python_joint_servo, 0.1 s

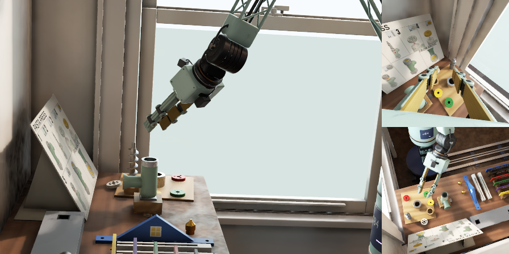R joints 1 29 126 -107 32 -31, 784 -188 229, 48 -52 -71, -75 -66 -3, 50. Torso joints 167. Camera 887 1665 674, -10 -97 -24, -99 9 7
arm.servo_j([0.020, 0.514, 2.205, -1.869, 0.565, -0.545])
arm.gripper.move(0.050)
torso.move(0.167)

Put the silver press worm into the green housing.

arm.servo_j([0.051, 0.597, 2.172, -1.949, 0.685, -0.444])
